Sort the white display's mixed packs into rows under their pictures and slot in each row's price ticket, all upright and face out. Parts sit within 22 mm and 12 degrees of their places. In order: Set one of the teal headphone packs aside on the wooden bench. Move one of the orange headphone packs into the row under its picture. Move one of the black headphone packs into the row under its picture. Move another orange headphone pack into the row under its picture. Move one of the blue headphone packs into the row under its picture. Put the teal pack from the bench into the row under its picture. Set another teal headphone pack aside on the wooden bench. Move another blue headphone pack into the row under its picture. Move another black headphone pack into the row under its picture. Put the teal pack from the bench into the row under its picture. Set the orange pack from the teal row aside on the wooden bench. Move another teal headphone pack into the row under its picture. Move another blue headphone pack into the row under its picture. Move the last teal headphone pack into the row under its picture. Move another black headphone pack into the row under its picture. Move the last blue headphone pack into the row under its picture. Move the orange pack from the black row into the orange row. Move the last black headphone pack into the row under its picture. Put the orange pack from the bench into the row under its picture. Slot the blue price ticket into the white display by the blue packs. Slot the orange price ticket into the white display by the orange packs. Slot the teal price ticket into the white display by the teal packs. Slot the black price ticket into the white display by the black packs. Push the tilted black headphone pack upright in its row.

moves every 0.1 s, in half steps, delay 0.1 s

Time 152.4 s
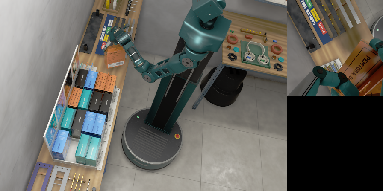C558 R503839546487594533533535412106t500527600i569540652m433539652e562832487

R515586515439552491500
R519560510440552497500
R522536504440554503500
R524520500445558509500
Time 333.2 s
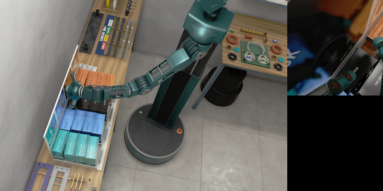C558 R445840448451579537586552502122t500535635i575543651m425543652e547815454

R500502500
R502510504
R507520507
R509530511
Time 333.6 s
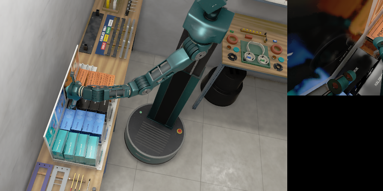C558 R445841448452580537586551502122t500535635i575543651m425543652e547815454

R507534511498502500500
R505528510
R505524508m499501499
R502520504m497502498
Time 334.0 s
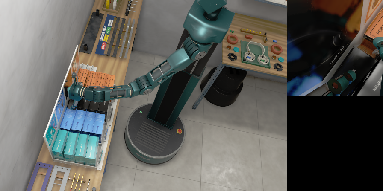C558 R446847451452580536586552500120t500535635i575543651m427542652e549818455

R500520504m494503497
R500518502m491505496
Rm491505496
hold
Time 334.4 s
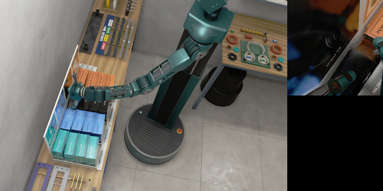C558 R447848452452580535586552500120t500535635i575543651m427542652e550818456

R500512498m491505495
R500510496m491505495
R499506494
R499500492m492505496
R499496488m493504497
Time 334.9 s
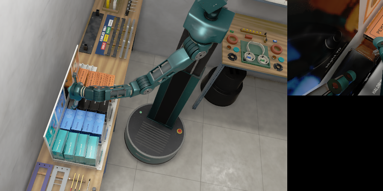C558 R447848452452580535586551500121t500535635i575543651m427542652e550818456

R497494484
R496498480m494504497
R498504476m493504496
R498508474m491505496
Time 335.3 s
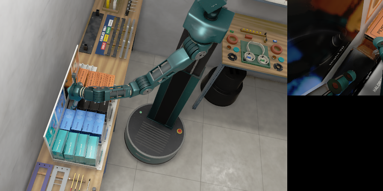C558 R446847451452580536586551501120t500535635i575543651m427542652e549817455

R496510472m491505496
R494512472m491505496
R494514472m491505496
R494512476m491505496
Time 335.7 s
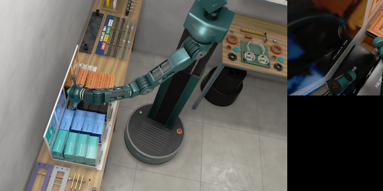C558 R446847448452580536586551501114t500535635i575543651m435538655e548816453

Rm491505497
Rm491505497
hold
Rm490505497
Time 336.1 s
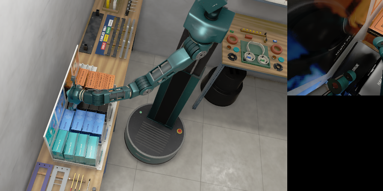C558 R446848446452580536586551501110t500535635i575543651m441534656e548815453

Rm490505497
R497508490
Rm490505498
Rm490505498
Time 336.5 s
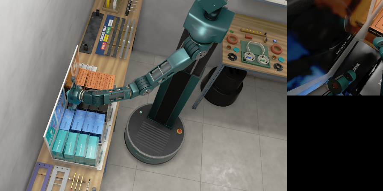C558 R446848446452580536586551501108t500535635i575543651m443533656e548815453

hold
Rm490505498
hold
hold
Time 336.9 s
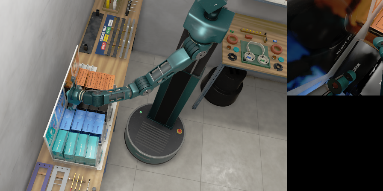C558 R445848446452580536586551501107t500535635i575543651m444532656e548815452

R502494500
R505484508496498502500
R503486516486494503500m491505497
R500492520474490506500m491505497
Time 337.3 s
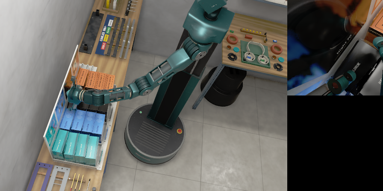C558 R446847446451580535586552501113t500535635i575543651m436537655e549816453

R496498522466488507500m494504498
R496502520464490507500
R497506514466492507500m497501500
R499512506468496505500
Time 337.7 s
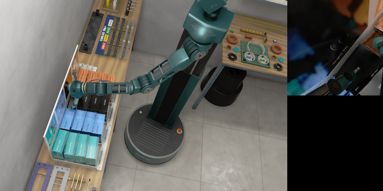C558 R445846449446583514583555495119t500535635i575543651m429541652e552822461

R500514504472498502500m498501500
R500512504478500502500m498501499
R500506504486500501500
hold
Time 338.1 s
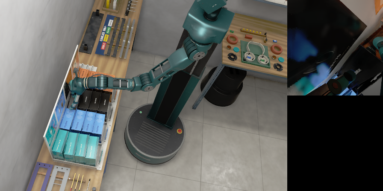C558 R445849450444583496582555486121t500535635i575543651m426543652e554825466

hold
hold
Ri503502499m498501499
hold
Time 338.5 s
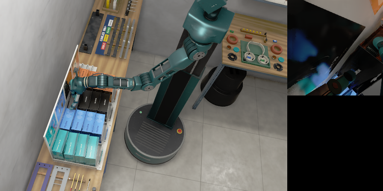C558 R445849450444582493582555484122t500535635i575543651m425543651e555825467

R500500500i502501499m498501499
hold
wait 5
R502508500
R502514500500498502500
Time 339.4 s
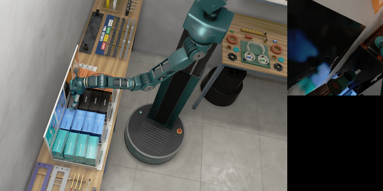C558 R445849450444582494582555484125t500535635i577544650m423544650e555825467

R502518498
R502518500500498500500
R502516500
R502514500
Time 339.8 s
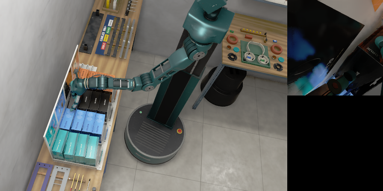C558 R445852450443582493582556486125t500535635i577545650m423544650e556826467

hold
Ri499499501
hold
Ri498499502
hold
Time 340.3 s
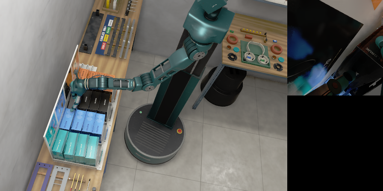C558 R445853450443582493582556486126t500535636i578545650m423544650e556826467

Ri497498502
R500508504502500500500
R501504510
R501502514504500500500
R501500516506502499500i501501499
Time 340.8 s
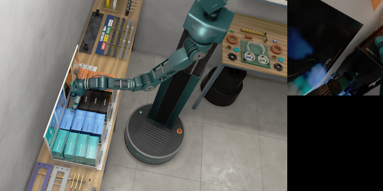C558 R445853450443582493582556486125t500535635i577544651m423544650e556826467

R503500516508502497500i501501498
R503500514508502497500
R501502512506502499500i501500499
R501502510506502499500
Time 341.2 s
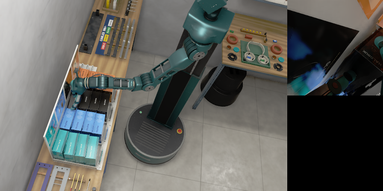C558 R446852453444583497582555488125t500535635i577544650m423544650e556826467

R501502510508502499500
R501500510508502497500
R501500508506502497500
R501500508506502499500
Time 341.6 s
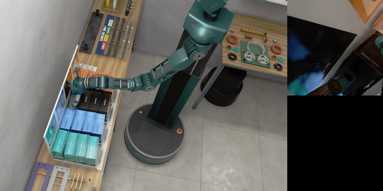C558 R446851454445583502583555489126t500535635i577545650m423544650e555826467

R501500508506502499500
R503500506506502497500
R501500506508502497500
R501500506508502499500
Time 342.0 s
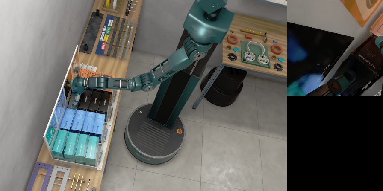C558 R446851455446584506583555489125t500535635i577545650m423544650e555825466

R501500506506502499500
R501500506506502497500
R501500506506502497500
R500500504506502499500
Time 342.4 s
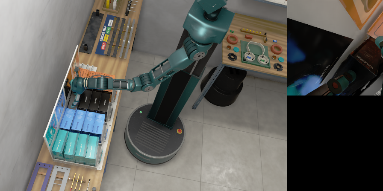C558 R446851456447584511584554491125t500535635i577545650m423544650e554825466

R500500504506502499500
R501500506504502498500
R500500504504502498500
R500500504504502500500
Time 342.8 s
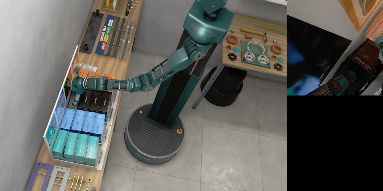C558 R446850457448584515584553491125t500535635i577545650m423544650e553824465

R498500504504502500500
hold
hold
R500500500
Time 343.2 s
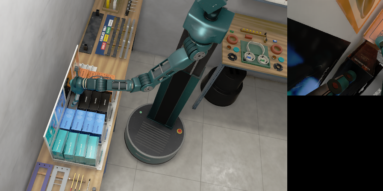C558 R446850458449584518585553491126t500535635i577545650m423544650e553823464

hold
Ri505503497
hold
hold
Ri502501499
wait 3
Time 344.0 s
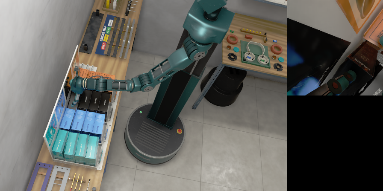C558 R446850458449584517585553491129t500535635i583548647m423544650e553824464

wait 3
R499496492498498500500
R499492486494496503500
R497494484490496505500
R497500486488496505500
R499504488488494503500
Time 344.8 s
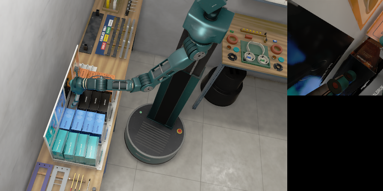C558 R446849456448584513584554491129t500535635i583548647m423544650e553824464

R499504490488494503500
R499504488486494503500
R499506488486494503500
R499506490488494503500
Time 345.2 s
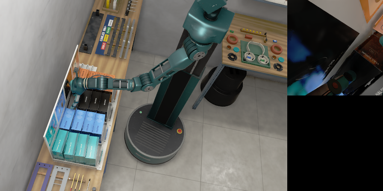C558 R446850453445584503583555489129t500535635i583548647m423544650e554825466

R499508490490496503500
R497510492492496503500
R500516496
R500516500
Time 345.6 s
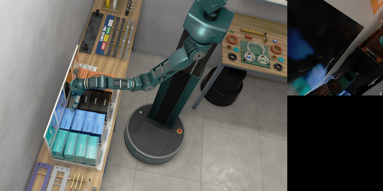C558 R445852451444582495582556488129t500535635i583548647m423544650e555826467

R502518500
hold
hold
R500514502
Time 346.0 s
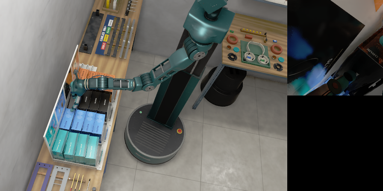C558 R445853450443582494582556488129t500535635i583548647m423544650e555826467

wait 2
R503512508
R503510512
R501508516504502500500
R502506518506502499500
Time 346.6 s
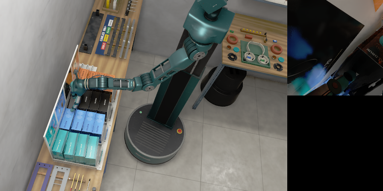C558 R445853450443582494582556488129t500535635i583548647m423544650e556826467

R504506518
R503508514504500498500
R501508512506500497500
R501508512
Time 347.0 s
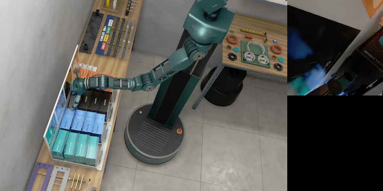C558 R446852452443582496582556488129t500535635i583548647m423544650e556826468

hold
hold
hold
R500498504
R500490500504502500500
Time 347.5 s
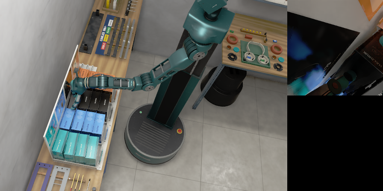C558 R446852453444583497582556489129t500535635i583548647m423544650e556826468

R499482492508504499500
R503478486514506497500
R504478482518506494500
R504482482520508494500
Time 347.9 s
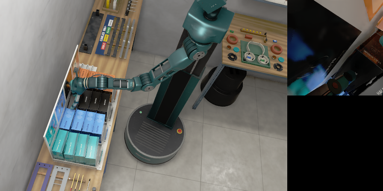C558 R446849452445583503583555490129t500535635i583548647m423544650e554825465

R502486480518508494500
R502488478518506496500
R498490474514504497500
R498492472510502497500
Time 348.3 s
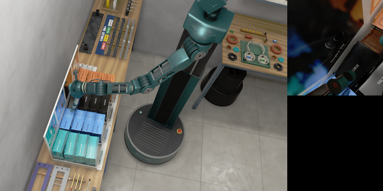C558 R446846448449584517584553493129t500535635i583548647m423544650e551821459

R498494482506500499500
hold
R500500500
hold
